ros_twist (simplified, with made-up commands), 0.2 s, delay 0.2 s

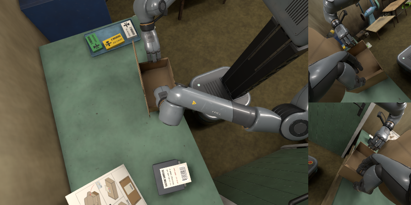R 528 -150 896, -4 3 -100, 18 98 2, 29, tips 17 23 123, 26 69 124, 6 68 124, -15 70 121. L 572 87 909, -4 1 -100, 7 100 0, 22, tips 17 -28 123, 25 -66 124, 6 -68 124, -15 -70 121. Base. Camera 698 296 1657, -10 -28 -96, -93 36 -1

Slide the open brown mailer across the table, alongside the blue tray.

right_twist: {linear: {x: 0.000, y: 0.000, z: 0.000}, angular: {x: 0.00, y: 0.00, z: 0.00}}
right_gripper: {position: 0.036}
right_thumb: {thumb_x: 0.000, thumb_y: 0.000, thumb_z: 0.000}
right_index: {index_x: 0.000, index_y: 0.000, index_z: 0.000}
right_middle: {middle_x: 0.000, middle_y: 0.005, middle_z: 0.005}
right_ring: {ring_x: 0.000, ring_y: 0.000, ring_z: 0.000}
left_twist: {linear: {x: 0.000, y: 0.006, z: -0.042}, angular: {x: 0.00, y: 0.00, z: 0.00}}
left_gripper: {position: 0.030}
left_thumb: {thumb_x: 0.000, thumb_y: 0.000, thumb_z: 0.000}
left_index: {index_x: 0.000, index_y: 0.000, index_z: 0.000}
left_middle: {middle_x: 0.000, middle_y: 0.000, middle_z: 0.000}
left_ring: {ring_x: 0.000, ring_y: 0.000, ring_z: 0.000}
cmd_vel: {linear: {x: 0.000, y: 0.000}, angular: {z: 0.00}}
